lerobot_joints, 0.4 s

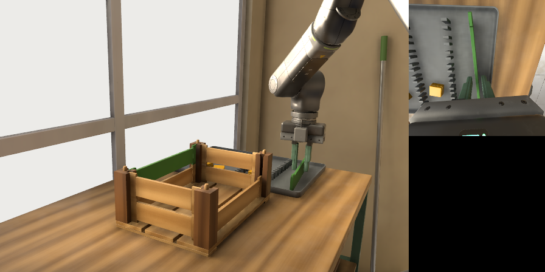R joints 5 61 65 0 55 42, 665 -116 43, -1 0 -100, -72 -69 1, 21. Torso joints 484. Base. Camera -106 479 331, 91 -36 -22, -37 -93 2
{"j1.pos": 4.7, "j2.pos": 60.5, "j3.pos": 65.3, "j4.pos": -0.1, "j5.pos": 54.6, "j6.pos": 41.6, "grip.pos": 19, "t1.pos": 483.8, "forward.pos": 0.0, "left.pos": 0.0, "turn_left.pos": 0.0}

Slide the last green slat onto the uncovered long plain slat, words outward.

{"j1.pos": 4.8, "j2.pos": 60.8, "j3.pos": 65.3, "j4.pos": -0.1, "j5.pos": 54.3, "j6.pos": 41.6, "grip.pos": 0, "t1.pos": 483.8, "forward.pos": -0.1, "left.pos": 0.2, "turn_left.pos": 0.0}
